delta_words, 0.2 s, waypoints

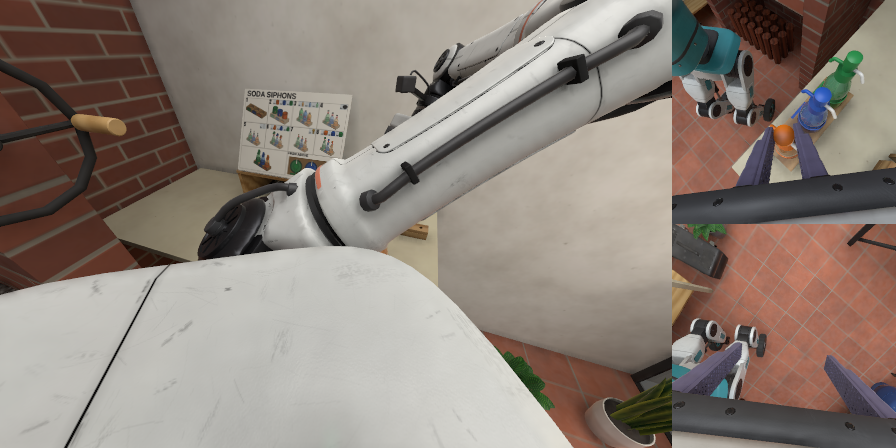R 257 235 -395, 0 100 0, 19 0 -98, 128. L 96 258 402, -43 87 -25, -50 0 86, 30. Base. Head 79 38. Camera 533, 0 62 78, 100 0 0

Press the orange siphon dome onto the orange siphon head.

L down 4 near 1 tipaway 0 close 12 B500500500
